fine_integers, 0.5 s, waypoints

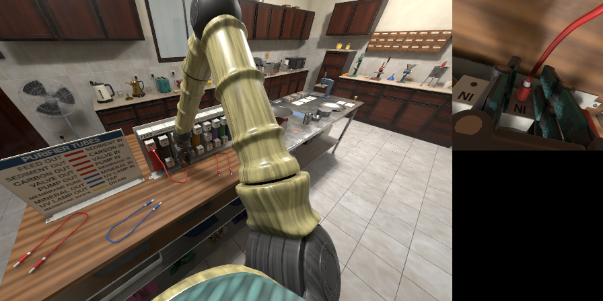R 711 -474 83, 26 -7 -96, 27 96 0, 30. Base. Head -54 36. Camera 103 -72 675, 48 -65 -60, -81 -59 0
71063,-47355,8275,3914,28489,-495,3012,0,0,0,-9357,6361

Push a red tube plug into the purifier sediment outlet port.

67204,-47220,28227,2506,30622,-132,3013,10,0,3,-9351,6361
